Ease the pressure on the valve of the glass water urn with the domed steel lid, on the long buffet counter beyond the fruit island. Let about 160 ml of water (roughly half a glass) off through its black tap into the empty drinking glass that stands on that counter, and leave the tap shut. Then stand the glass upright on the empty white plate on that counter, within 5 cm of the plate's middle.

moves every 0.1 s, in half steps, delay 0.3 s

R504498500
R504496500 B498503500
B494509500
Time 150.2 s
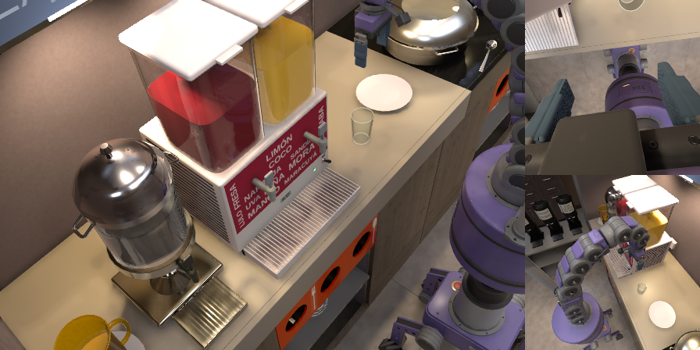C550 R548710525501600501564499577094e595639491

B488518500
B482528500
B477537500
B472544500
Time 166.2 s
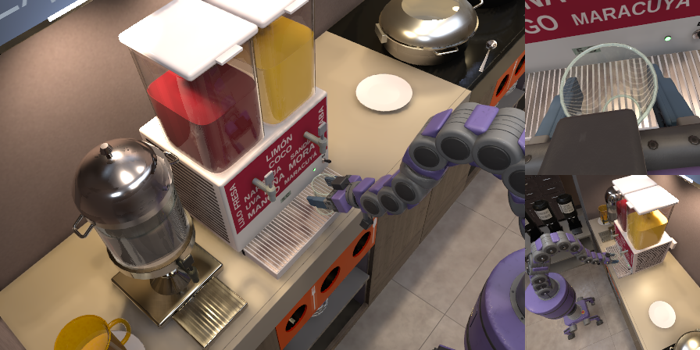C550 R506780467435553554563499577073e565689423

R432496422498490501500
R436498420500490500500
R435498418500490500500
R436496417500490500500
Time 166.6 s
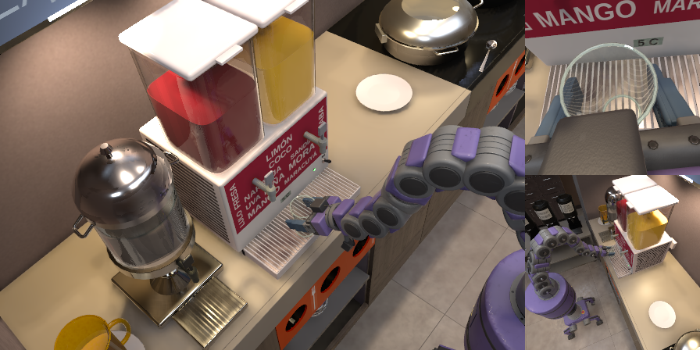C550 R490780449431553549558500582073e554690408

R441496417500490500500
R446498413498492501500
R447498411499492503500
R450500409501492502500
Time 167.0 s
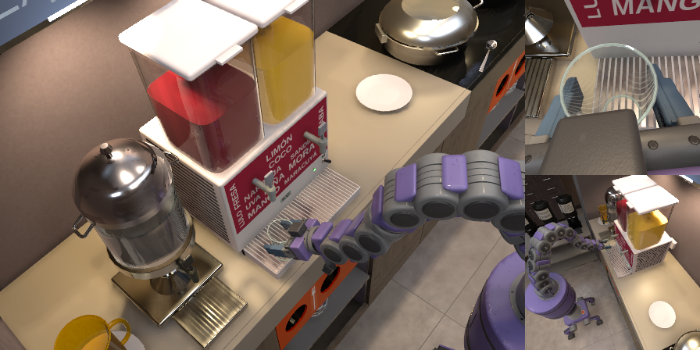C550 R477780434428553545553500585073e545692392

R455502408500492500500
R459502408500492500500e482518434
R463500410500492500500e485516439
R471502424500492500500e489516446
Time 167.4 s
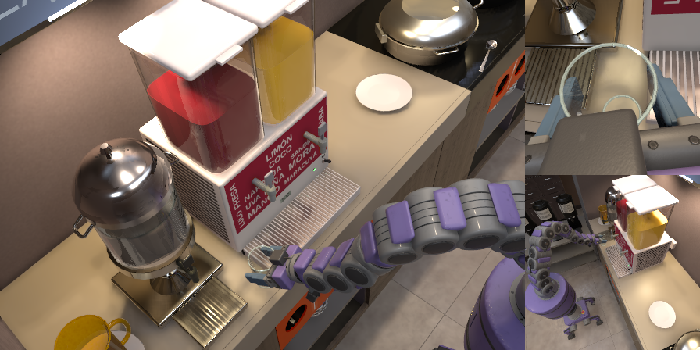C550 R463781412425553540547499588073e540696375

R476500437
R485498455498496501500
R493498469
R501498486
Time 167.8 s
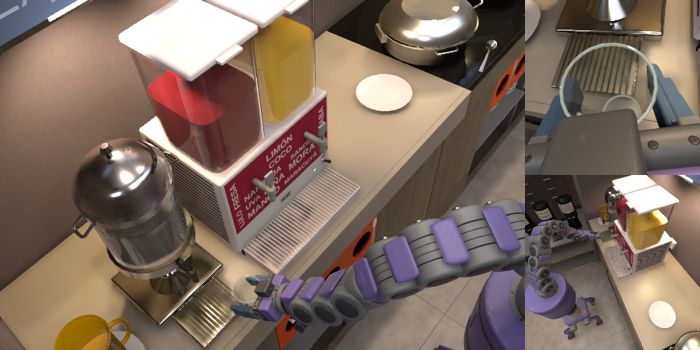C550 R455783394424553537543499590073e537699361

hold
hold
hold
hold
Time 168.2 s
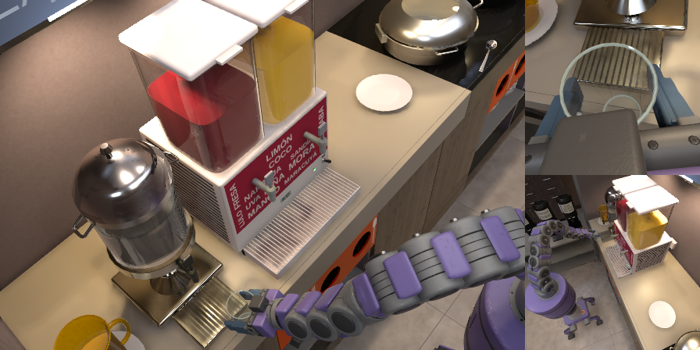C550 R452783385423553534540500591073e536700356

hold
R507494503
R508494505
hold
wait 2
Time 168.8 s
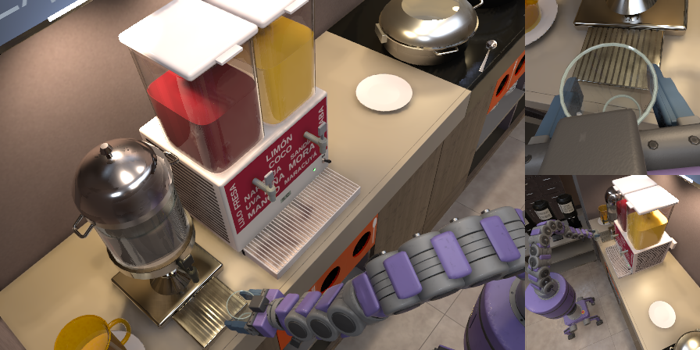C550 R452783385423553534540500591073e537700356

R497498507
R487500513
R474502518
R462502523
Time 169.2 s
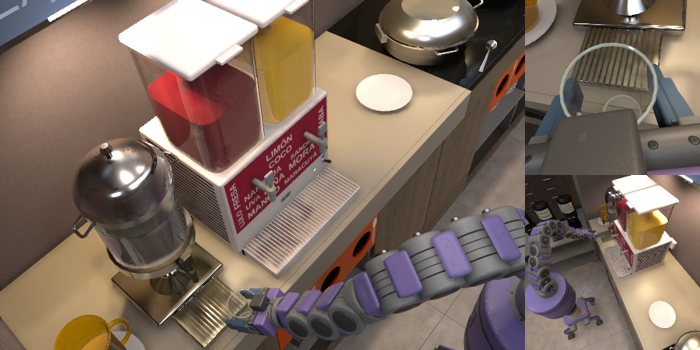C550 R452783386423553534540500591073e537700357

R451504527
R446508530
R446506530
R451504527
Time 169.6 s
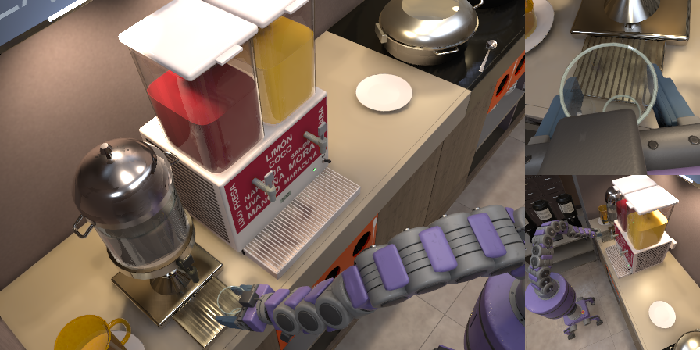C550 R445784390423553534541500591073e533703361

R454502525
R459502522
R468498517
R481500511
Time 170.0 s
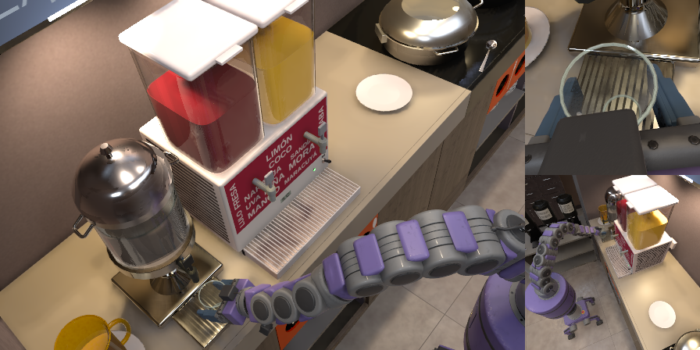C550 R433787396423554534541500591073e525708370

R494498506
hold
hold
hold
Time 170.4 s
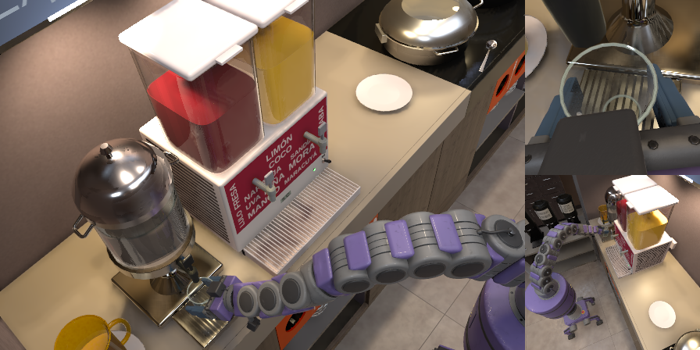C550 R426789399423553535541500591073e520713374

R503496501
R504500500
R504504500
R504506500
R504506500
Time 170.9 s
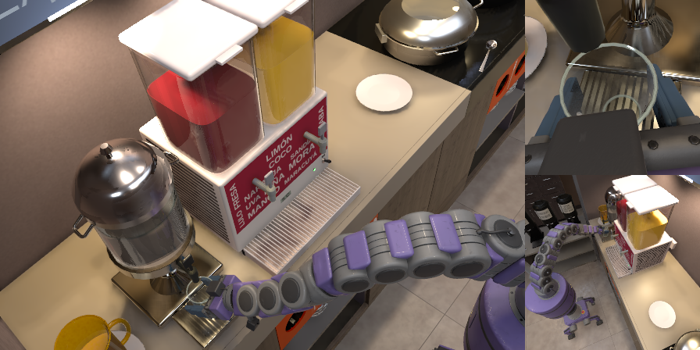C550 R426788399423553535541500591073e520713374

R504504500
R505496501
hold
hold
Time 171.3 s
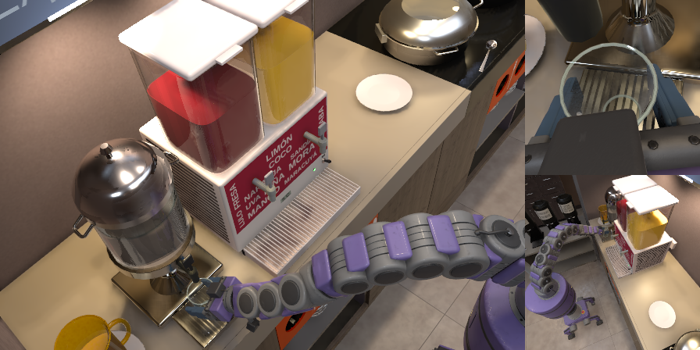C550 R426790399423553535541500591073e520715374

hold
hold
hold
R504496500500500500522
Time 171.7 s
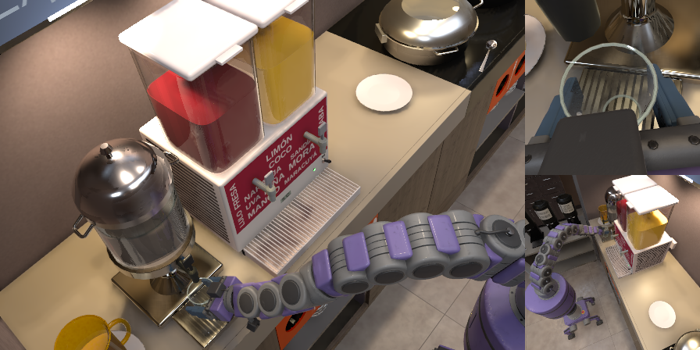C550 R426790399423553535541500591073e520715374

hold
hold
hold
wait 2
R508494498
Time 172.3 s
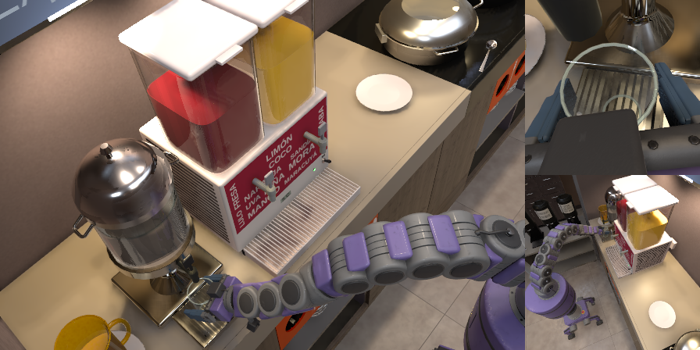C550 R426790399423553535541500591089e520714374

R516490495
R529484490
R544480483
R554474477
R555460472500506500500
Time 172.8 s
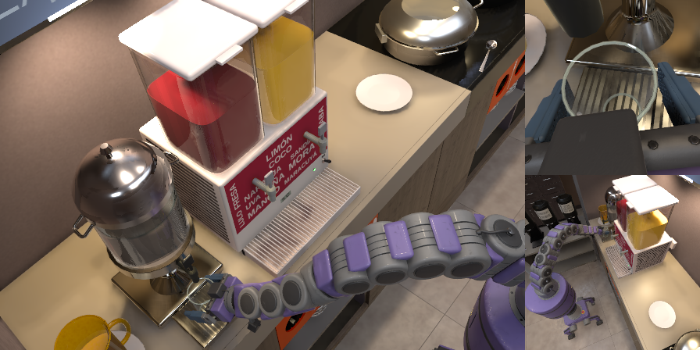C550 R427789398423553534541500591094e520713374

R547446465500512500497
R534434459499518498500
R520422463498522497492
R512414474497522495500
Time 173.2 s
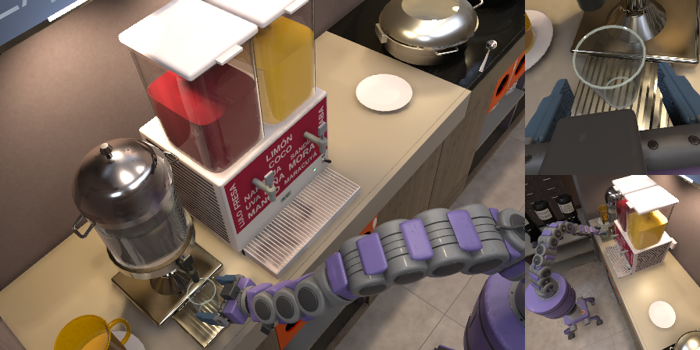C550 R436783394423553535541500591094e527705367

R507410489497522495486
R504408500498518497500
R500412504499516498486
R502424508499514498500
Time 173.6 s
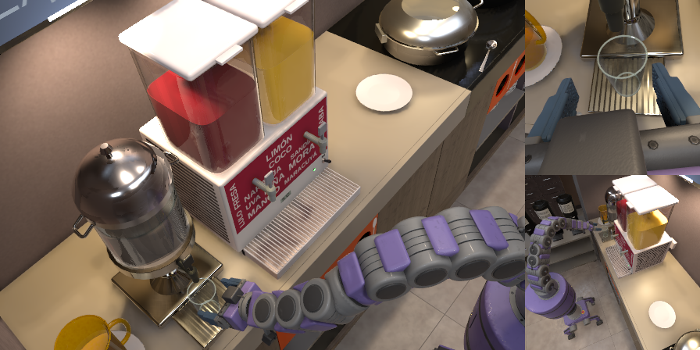C550 R440767387429554545554500584083e532693361

R500442504499510498496
R502456503
R501472502500504500500
hold
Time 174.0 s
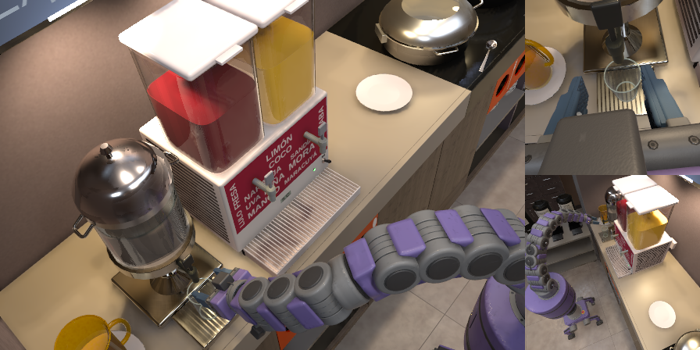C550 R440749387437557552564500577060e534684360

hold
hold
hold
R498496508
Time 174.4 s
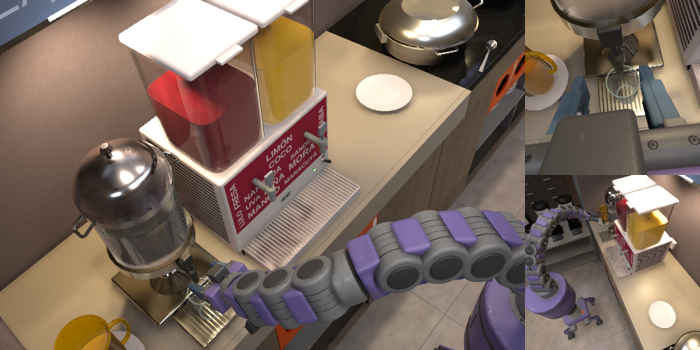C550 R440743388439558554566500575057e534682359

R490496518500500500495
R480496528
R474496534501500502496
R470494536
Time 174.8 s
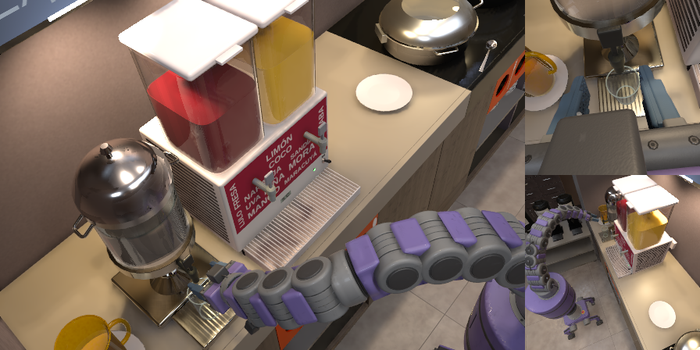C550 R440744388439558554566500575057e534683359

R471496534
R476496526
R482494517
R495496508
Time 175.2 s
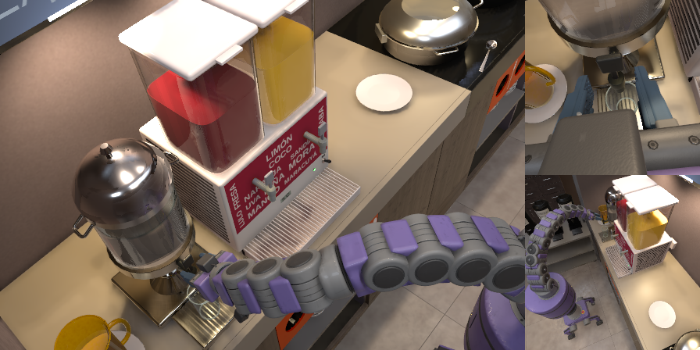C550 R434743394439557555567500575048e529687362

R501496502500500500497
hold
R505496501500500500492
R505496501
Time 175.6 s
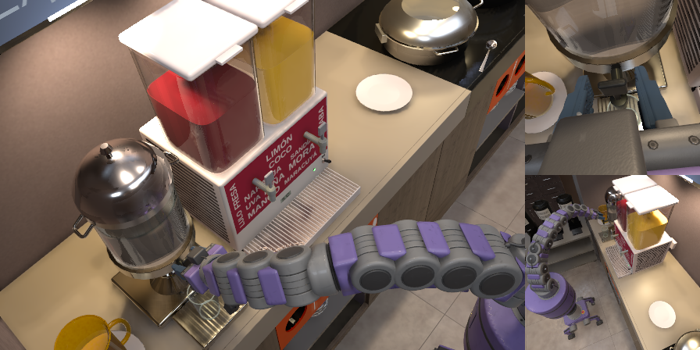C550 R429744399439557555567500575048e526690363

R504496500501500502492
hold
R504496500500500500492
hold
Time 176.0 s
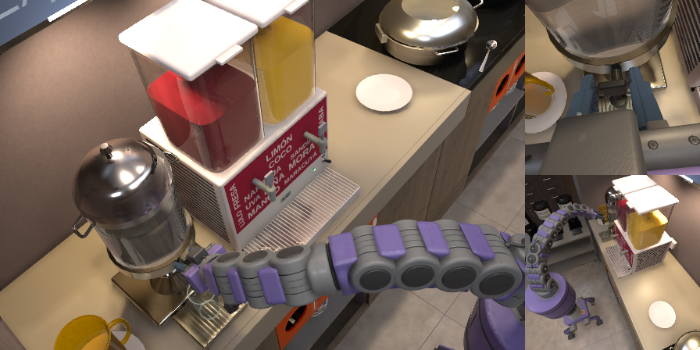C550 R429743399439558555567500575037e526690363

R504496500500500500492
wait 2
R505496501504500507500
R509496499510500513500
R511496498516500519500
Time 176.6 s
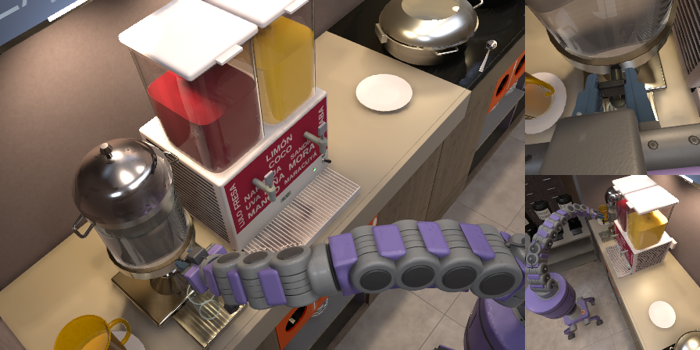C550 R429743399439557555567499575028e526690363

R512496497522502524500
R514498496524502528500
R515498498524502528500
R515498498525502530500
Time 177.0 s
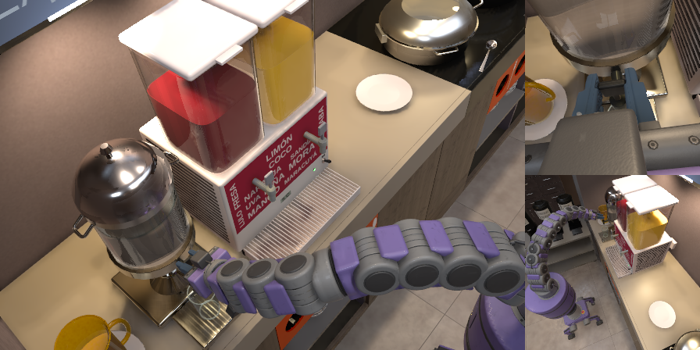C550 R429743398435548559567499575028e528691362

R515500498525502530500
R515500498525502530500
R516500500525502530500
R514500501522502529500
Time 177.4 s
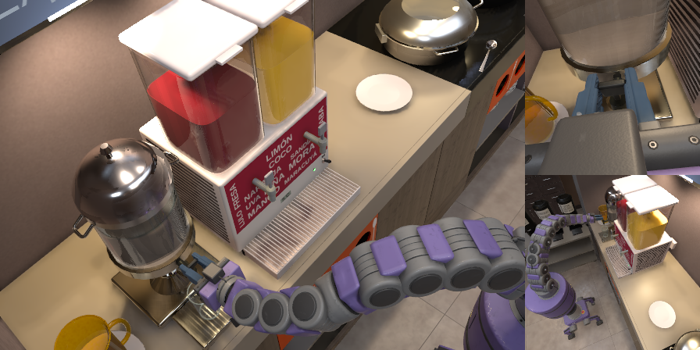C550 R431743396427521565566499575028e529696357

R514500501520502525500
R513500502515502521500
R511500503511500514500
R510498506505500509500
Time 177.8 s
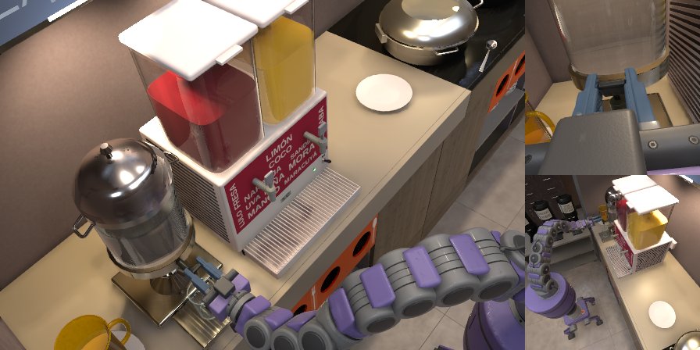C550 R433744394425495566566499575028e526709352

hold
hold
hold
hold
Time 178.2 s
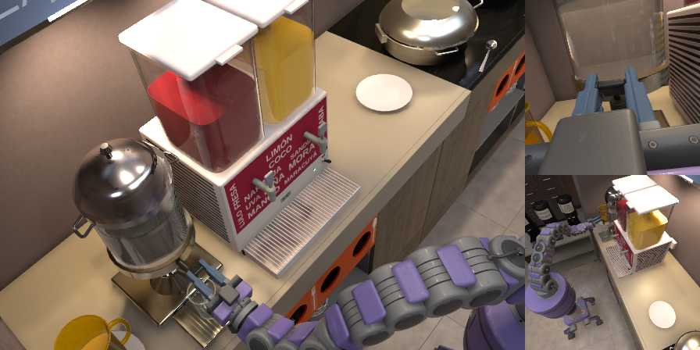C550 R434745393427477564566499575028e524717351

hold
hold
hold
hold
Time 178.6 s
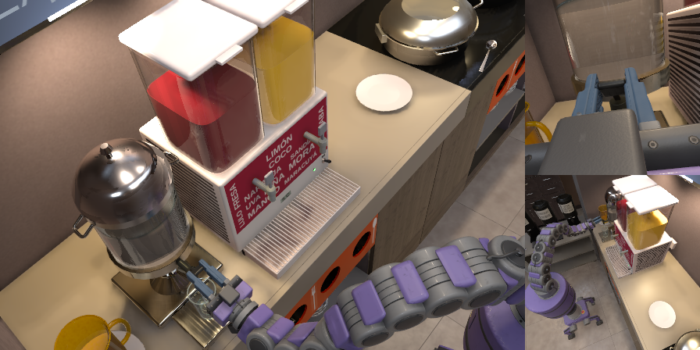C550 R434745393427477565567499575028e524717351

hold
hold
hold
hold
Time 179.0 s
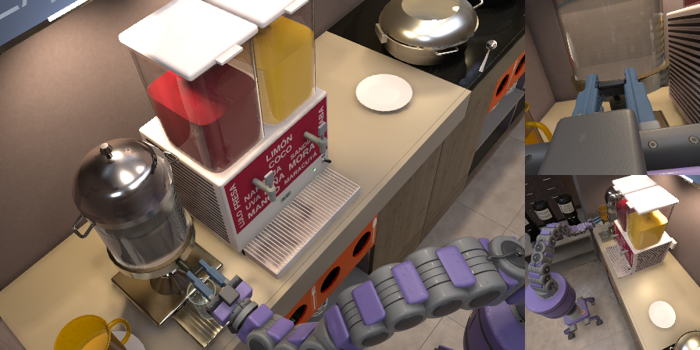C550 R434745393427477565567499575028e524717351

hold
hold
hold
hold
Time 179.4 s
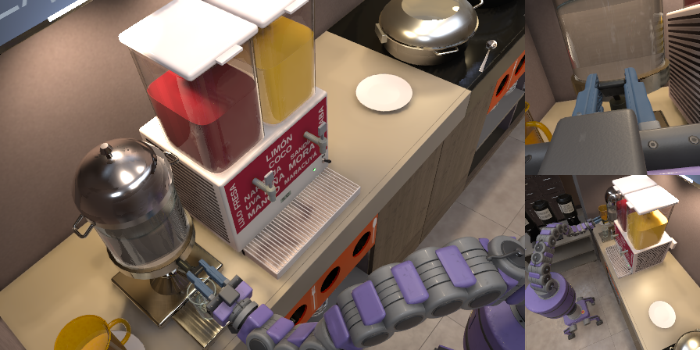C550 R434745393427477565567499575028e524717351

hold
hold
hold
hold
